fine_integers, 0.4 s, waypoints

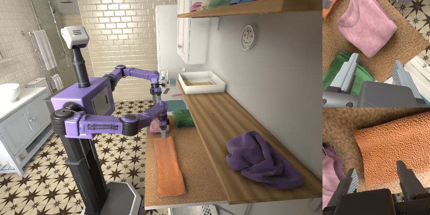R 469 121 927, 2 -8 -100, 21 -97 8, 70. L 396 366 1052, 9 -23 -97, -64 73 -23, 62. Base. Camera 597 -817 1647, -12 87 -47, 99 12 -3
46939,12146,92743,30414,3255,184,7012,39579,36565,105236,-10797,29226,-3894,6165,0,0,0

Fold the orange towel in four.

47061,12181,87757,30468,3282,99,7012,39582,36596,105209,-10803,29224,-3896,6164,10,0,1
